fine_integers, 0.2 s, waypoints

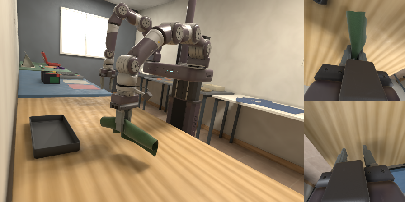R 340 -304 933, 1 0 -100, 97 -23 1, 50. L 599 260 898, 0 1 -100, -99 -17 -1, 23. Base. Camera 978 762 1145, -70 -68 -22, -71 69 12
34034,-30446,93329,24546,19491,74,5027,59924,26025,89775,-23903,20184,82,2306,0,0,0

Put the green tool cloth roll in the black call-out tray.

34063,-30448,93314,24548,19493,71,5027,59950,26018,89808,-23917,20194,64,1838,842,-246,-198
